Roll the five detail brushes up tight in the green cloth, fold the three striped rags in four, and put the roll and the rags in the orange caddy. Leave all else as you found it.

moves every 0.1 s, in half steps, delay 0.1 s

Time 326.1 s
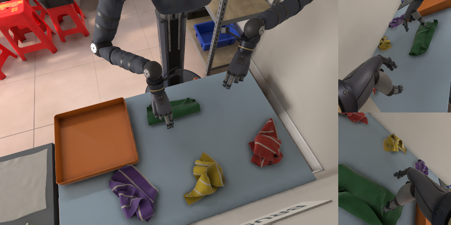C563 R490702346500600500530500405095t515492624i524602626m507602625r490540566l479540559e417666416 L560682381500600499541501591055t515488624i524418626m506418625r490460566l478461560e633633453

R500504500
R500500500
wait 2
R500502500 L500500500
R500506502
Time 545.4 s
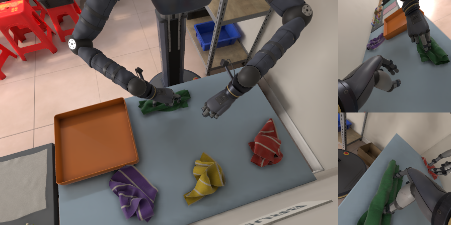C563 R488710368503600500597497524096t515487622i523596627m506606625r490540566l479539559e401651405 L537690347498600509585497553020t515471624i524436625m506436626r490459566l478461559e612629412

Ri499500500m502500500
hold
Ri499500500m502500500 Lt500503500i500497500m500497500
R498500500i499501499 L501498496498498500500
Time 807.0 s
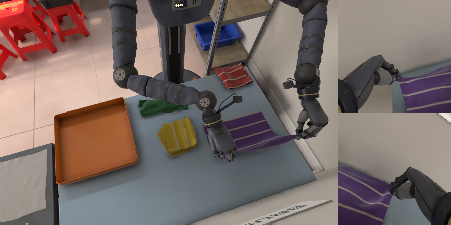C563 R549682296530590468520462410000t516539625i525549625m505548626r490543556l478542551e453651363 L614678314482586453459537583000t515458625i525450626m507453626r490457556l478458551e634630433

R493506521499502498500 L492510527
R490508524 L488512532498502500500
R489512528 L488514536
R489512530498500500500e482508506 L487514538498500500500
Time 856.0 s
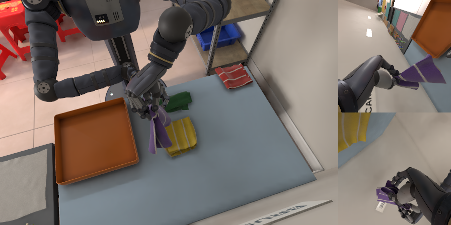C563 R481659333509483402600500509026t515527625i524567625m506568625r490540566l479539560e378657353 L482618307517582445595500530000t514466625i525453625m508451626r490457556l478458551e533609401

hold
hold
hold
hold
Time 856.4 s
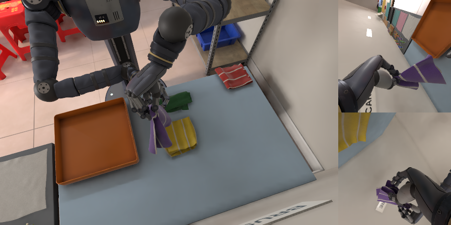C563 R481659333509483402600500509026t515527625i524567625m506568625r490540566l479539560e378657353 L482618307517582445595500530000t514466625i525453625m508451626r490457556l478458551e534609401

R500500498m500499500
R501498494
R500498490
R501498486
R503496480
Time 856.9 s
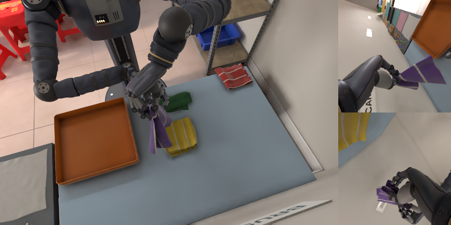C563 R481659332509483402600500509025t515527625i524567625m506567625r490540566l479539560e378657353 L482618307517582445595500530000t514466625i525453625m508451626r490457556l478458551e534609401

R503496476500498500500
R504496474
R506494475
R506494475
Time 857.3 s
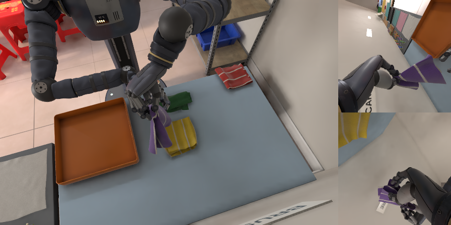C563 R482658327509483402600500510025t515527625i524567625m506567625r490540566l479539560e377656352 L482618307517582445595500530000t514466625i525453625m508451626r490457556l478458551e534609401

R506496475e502484492
R504496474e501488494
R505494477e501490496
R505496479
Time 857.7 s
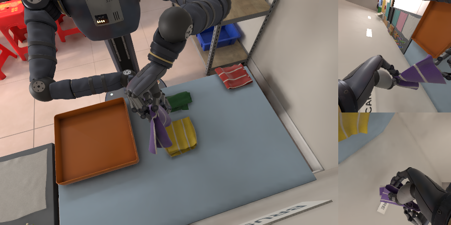C563 R484657321509483402600500510025t515527625i524567625m506567625r490540566l479539560e377653351 L482618307517582445595500530000t514466625i525453625m508451626r490457556l478458551e533609401

R504496482
R503498488 L501500502502500500500
R501498494
R500498498
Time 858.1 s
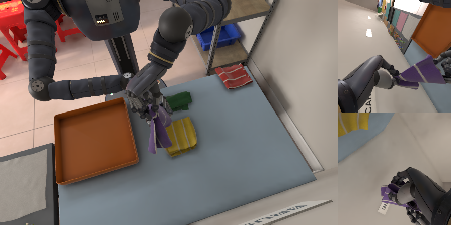C563 R484657317509483402600500509025t515527625i524567625m506567625r490540566l479539560e378652351 L483618307517582445595500530000t514466625i525453625m508451626r490457556l478458551e533609401

hold
hold
hold
hold
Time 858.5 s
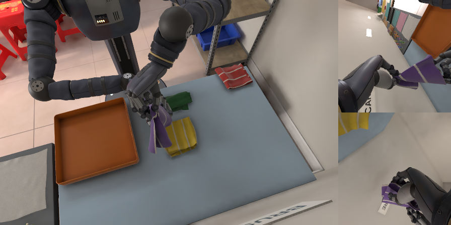C563 R484656317509483402600500510025t515527625i524567625m506567625r490540566l479539560e378652350 L483618307517582445595500530000t514466625i525453625m508451626r490457556l478458551e533609401

hold
hold
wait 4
Rt500506499i500496500m500496500
Rt500506499
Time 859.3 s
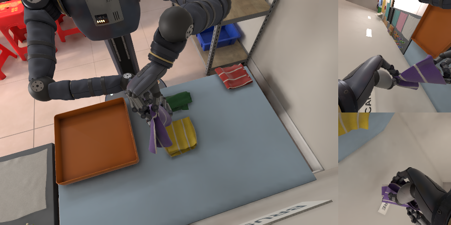C563 R484656317509483402600500510025t515527625i524567625m506567625r490540566l479539560e378652350 L483618307517582445595500530000t514466625i525453625m508451626r490457556l478458551e533609401

Rt500505500i500496500m500496500
Rt500503500i500496500m500496500
Rt500502500i500496500m500496500
Rt500504500i500496500m500496500
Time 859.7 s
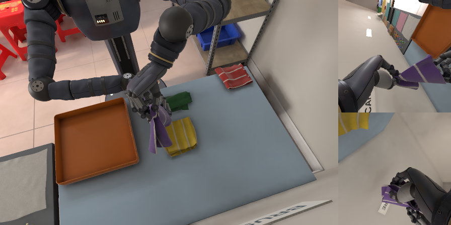C563 R484656317509483402600500510014t515533624i524562625m506561625r490540566l479539560e378652350 L483618307517582445595500530000t514466625i525453625m508451626r490457556l478458551e533609401

Ri500496500m500496500
Rt500503500i500496500m500496500
Rt500504500i500495500m500496500
Ri500495500m500495500
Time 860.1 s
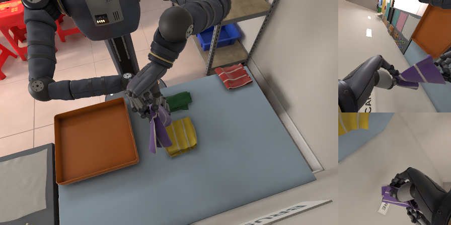C563 R484656317509483402600500510005t515536624i524557625m506556625r490540566l479539560e378652350 L483618307517582445595500530000t514466625i525453625m508451626r490457556l478458551e533609401

Rt500504500i500495500m500495500
Rt500504500i500495500m500495500
Rt500505500i499494499m500495500
Rt500506500i499494499m500494500
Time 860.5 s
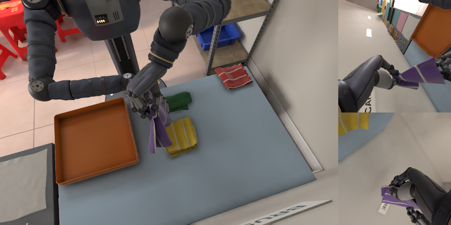C563 R484656317509483402600500510000t515538625i525552626m506552626r490540566l479539560e378652350 L483618307517582445595500530000t514466625i525453625m508451626r490457556l478458551e533609401

Ri499497499m500497499
Rt501511497i498494498m499494497r500500499l500500499
Rt501518494i497492497m499491495r500500497l500500497
Rt502521492i497490496m499490494l501500497
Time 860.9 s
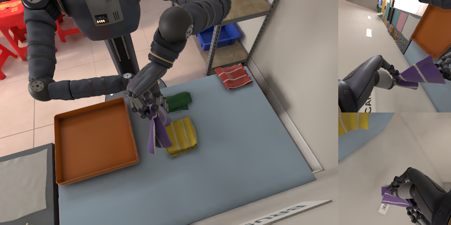C563 R484656317509483402600500510000t514538626i524550626m507551627r490540565l479539559e378652350 L483618307517582445595500530000t514466625i525453625m508451626r490457556l478458551e533609401

Rr500500497
Rm498490495r500500497l501501498
Rl501500498
Rr500500497l500500498
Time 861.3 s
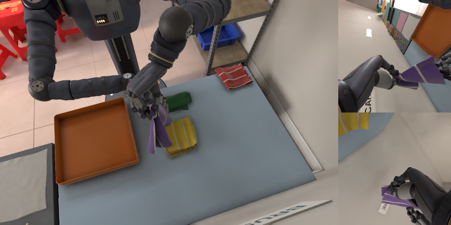C563 R484656317509483402600500510000t515538626i525549625m508551627r490540562l479540556e378652350 L483618307517582445595500530000t514466625i525453625m508451626r490457556l478458551e533609401

Rr500500497l500500498
Rl500500498
Rr500501497l500501498
Rl500501498
Rl500501498
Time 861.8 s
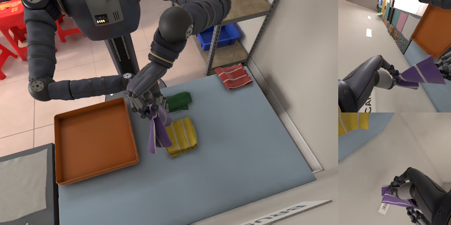C563 R484656317509483402600500510000t514538626i525549625m507551627r490541558l479540553e378652350 L483618307517582445595500530000t514466625i525453625m508451626r490457556l478458551e533609401

Rr500501499 L498498500
R502494500501498496500l500501499 L496498499
R501488502504498493500r500502499 L494494499500500502500
R501482504505496487500 L492492498497500503500
R501476504508494481500 L488488497497500505500
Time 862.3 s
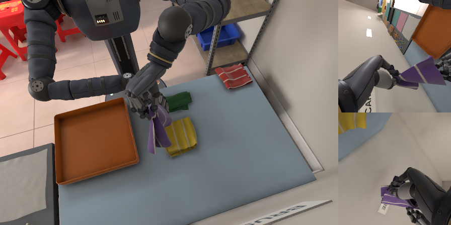C563 R485655317510484402599497511000t514538626i525549625m507551627r490542556l478542551e378652350 L482618307517582445595500530000t514466625i525453625m508451626r490457556l478458551e533609400

R503470505512492474500 L485486494499500506500
R503464507513492470500 L483482494498500508500
R503460507513490468500e497510503 L481482494498500508500
R504458507513490468500e498506501 L481482496496500507500
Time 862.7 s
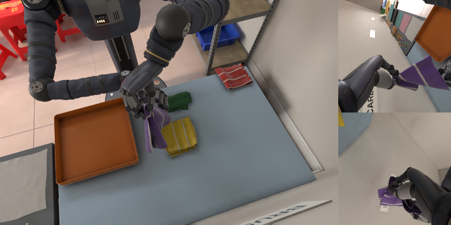C563 R485649318513490401596478515000t514538626i525549625m507551627r490543556l478542551e376654351 L479615306513582444595505530000t514466625i525453625m508451626r490457556l478458551e532608399

R504460509513490468500e501508504 L481482496496500507500
R502460509514490466500e503512507 L481480494498500508500
R503460507514490466500e504514507 L481480494498500508500
R503460507512490468500e507514506 L479482493496500507500
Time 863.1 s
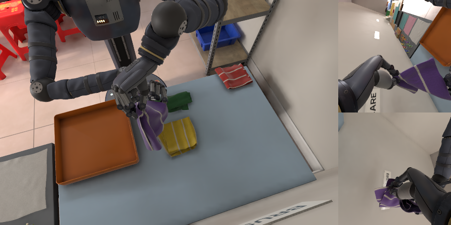C563 R486641320519497402587454518000t514538626i525549625m507551627r490543556l478542551e376656352 L474611305508582443595511530000t514466625i525453625m508451626r490457556l478458551e530608398

R504460507513490468500e509512506 L479482493496500507500
R504462507513490468500e511512507 L483482494498500508500
R503464507511492470500 L484484496499500506500
R503472507510494474500 L484488496499500506500t502482494i497505498m497508496r500500501
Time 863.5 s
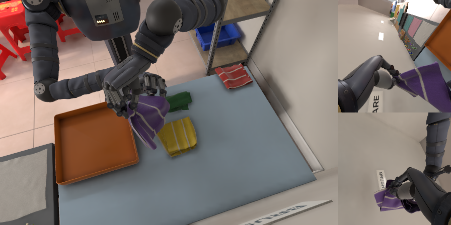C563 R488632322526501403571432518000t514538626i525549625m507551627r490543556l478542551e378659353 L470607303504581441594517529000t514466625i525453625m508451626r490457556l478458551e527607396

R501478504509496478500 L488490497t501492497i499496501m498498499r500501503l501501502
R501484502506496481500 L492492498498500501500t501506499i500483502m499483500r500501504l501502505
R502490500506498485500 L496496499498500501500t501513499i501478501m500481500r500502508l501502507
R500494502503500486500 L498498500t501516500i500479500m500480499r500501504l500501506
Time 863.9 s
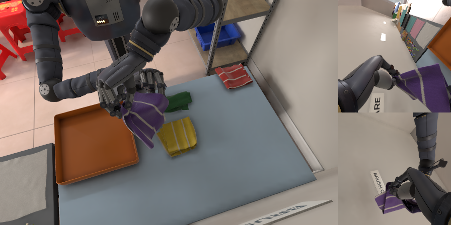C563 R488627322530503405557420515000t515538626i525549625m507551627r490543556l478542551e381662355 L467604302502580440594520529002t514465624i524449626m506447626r490458558l479460553e526606395

R500496502503500488500 Lt500510500i499486499m500489499
R498498500507500489500 L501496502t500503500i499494499r500500502l500500502
R496498499511498488500 L504490507r500501503
R494496501514496485500e501504504 L508482510r500500502
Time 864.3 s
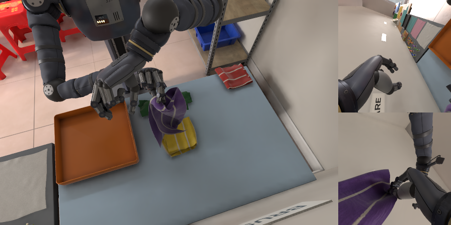C563 R488626323530504405550414512000t515538626i525549625m507551627r490543556l478542551e382664357 L467604302501580440593521529037t515479624i524428626m507428625r490459563l478461559e526606395

R491494502518494484500 L509476512r500500502
R489492502522492483500 L511470515r500500501
R485492501525492479500 L514466518
R485492501527492480500 L516462520
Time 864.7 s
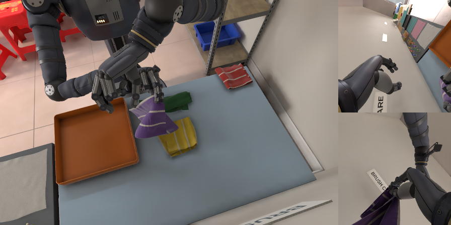C563 R486625323536513407539408502000t515538626i525549625m507551627r490543556l478542551e382666358 L469599305501580440593521529037t515479624i524427625m507427625r490460566l479461559e527604397

R485492501529490480500 L516462520
R485492501529490480500 L518464521501500502500
R482492500527490480500e491506502 L520472519503498505500
R478492499527490482500 L522480519506494510500
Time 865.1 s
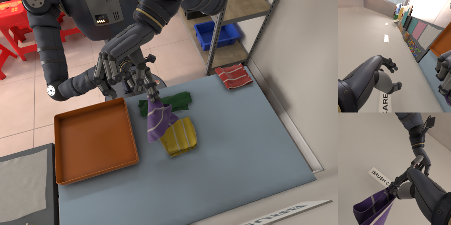C563 R484624323545526414524404484000t515538626i525549625m507551627r490543556l478542551e382669360 L473591309501580440593521529037t515479624i524427625m507427625r490460566l479461559e529601399

R472492496528490484500 L524488520509492516500
R468490495528490484500 L528496521510490521500e528506523
R466490494528488484500 L530506519513486525500
R466490494528488484500 L532510520514484528500
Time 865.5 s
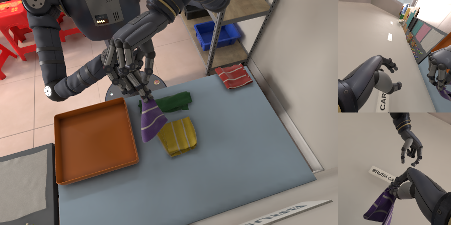C563 R478623323555536425514407465000t515538626i525549625m507551627r490543556l478542551e378670360 L478589313495583445589529536037t515479624i524427625m507427625r490460566l479461559e533601402

R463490493528488486500 L532514520516484530500
R463492493528488486500 L534514522516486530500
R463492491530488486500e464490496 L534514522516486530500
R463492493530488486500e462488495 L534514522516484528500
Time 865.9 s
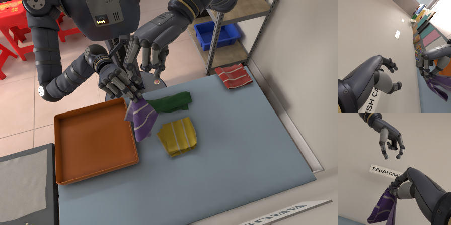C563 R471621322567544439507415447000t515538626i525549625m507551627r490543556l478542551e372670360 L485591318482586453576543550037t515479624i524427625m507427625r490460566l479461559e540606408

R463490493528488486500 L532514520514484528500
R464492494528488486500 L532516520514484530500
R465492492527488488500 L530518519516484530500
R467492492525488487500 L524520520516486530500
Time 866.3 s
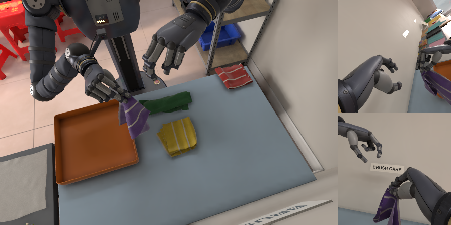C563 R463620321576547456505428431000t515539626i525549625m507551627r490543556l478542551e364668360 L492594323468586459558552563037t515479624i524427625m507427625r490460566l479461559e547612416

R468492495524490487500 L517522516516486530500
R472494496523490489500 L509526514516484530500
R477496495523490489500 L499530512516484528500
R479498495521492490500 L494534509514484528500
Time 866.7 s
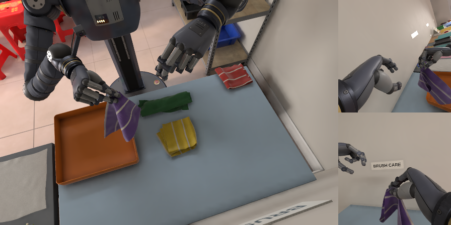C563 R457618320584547472505442419000t515539626i525549625m507551627r490543556l478542551e358667360 L495599327453581465538555575037t515479624i524427625m507427625r490460566l479461559e552618423

R480498497518492492500 L490536508514486530500e516518530
R482498496519492490500 L488538507516486530500
R482496496519492490500 L488538507516484530500
R482496498518492492500 L488538507516484530500
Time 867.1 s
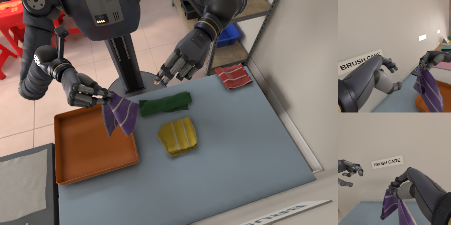C563 R453618320589543484506454411000t515539626i525549625m507551627r490543556l478542551e353667361 L493607329440573467517551584037t515479624i524427625m507427625r490460566l479461559e555622429

R480498497518492492500 L488538509514484528500
R482498498519492490500 L488540507514484528500
R482498496519492490500e479496503 L488538507516484530500
R482498496519492490500 L488538507516484530500
